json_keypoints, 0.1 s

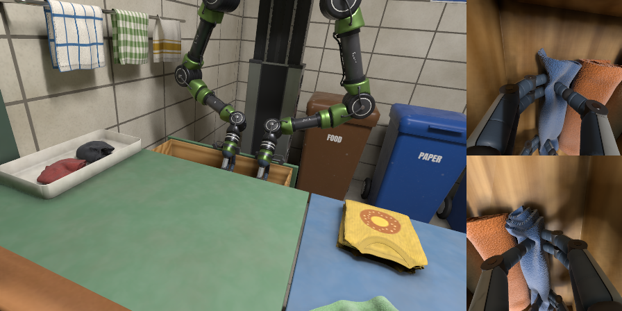R 202 -91 693, 7 0 -100, -100 0 -7, 9, tips 0 -23 145, 12 3 147, -12 4 146. L 204 69 693, 7 0 -100, 100 -1 7, 10, tips 0 23 144, 12 -4 147, -12 -4 147. Base. Camera 1179 264 1273, -86 -29 -43, -36 93 8
{"right": {"points": [193.4, -91.2, 813.1, 216.9, -90.8, 694.5, 187.7, -90.9, 692.4], "thumb": [0.0, -22.8, 144.7], "index": [11.5, 2.7, 147.5], "middle": [-11.5, 4.3, 146.5]}, "left": {"points": [195.6, 68.7, 812.7, 218.8, 68.6, 694.0, 189.4, 68.8, 691.9], "thumb": [0.0, 22.7, 144.2], "index": [11.5, -3.6, 146.9], "middle": [-11.5, -4.1, 146.5]}, "base": [0.0, 0.0, 0.000]}

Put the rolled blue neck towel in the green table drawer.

{"right": {"points": [204.1, -92.4, 811.1, 221.4, -91.8, 691.9, 200.9, -91.8, 690.7], "thumb": [0.0, -11.4, 142.1], "index": [11.5, -6.5, 143.2], "middle": [-11.5, -4.2, 143.2]}, "left": {"points": [206.6, 68.5, 811.7, 223.0, 68.6, 692.4, 203.0, 68.8, 691.3], "thumb": [0.0, 14.1, 142.1], "index": [11.5, 5.7, 143.2], "middle": [-11.5, 3.7, 142.9]}}
